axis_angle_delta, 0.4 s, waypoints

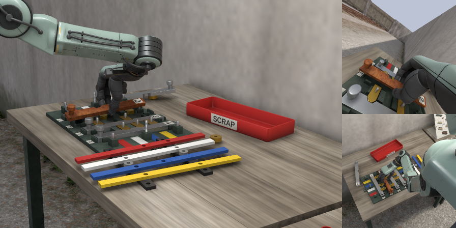R 553 -53 46, -1 30 -95, 13 95 29, 23, tips 19 34 148, 31 77 150, 8 77 149, -14 49 72. Base. Camera -262 -1365 501, 59 75 -30, 78 -62 1

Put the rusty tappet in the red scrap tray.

position: 2.3 -1.7 1.7; rotation: 0.01 0.22 -0.97 9.3; gripper: 0.9; thumb: 0.5 4.0 -1.7; index: -0.3 -2.0 -0.8; middle: -0.1 -1.8 -0.8; ring: 0.0 0.1 -0.4
base: 0.0 0.0 0.0
